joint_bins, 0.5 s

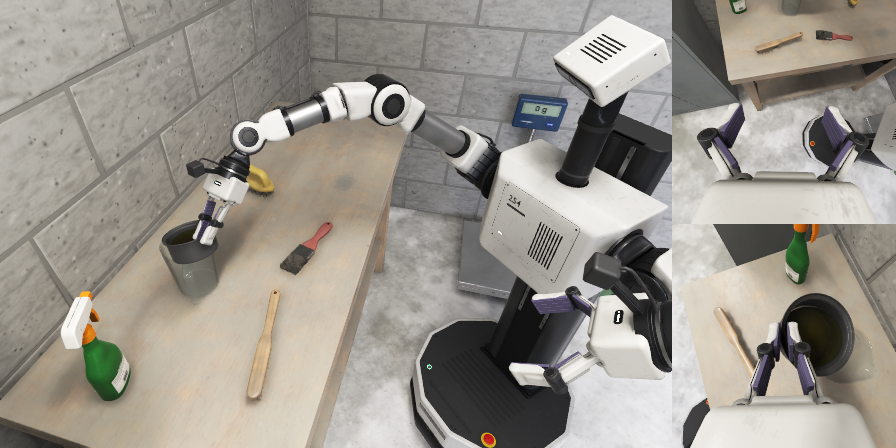R joints 132 8 52 27 -43 132, 823 -264 1119, 64 31 -70, 44 -90 0, 8. L joints 170 24 85 25 -68 107, 552 275 1258, 33 -68 -65, -87 -49 7, 96. Torso joints 563. Camera 900 425 1693, -37 -66 -65, -87 49 0

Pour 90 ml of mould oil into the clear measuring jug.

127 130 125 135 124 127 0 128 128 128 128 128 128 255 128
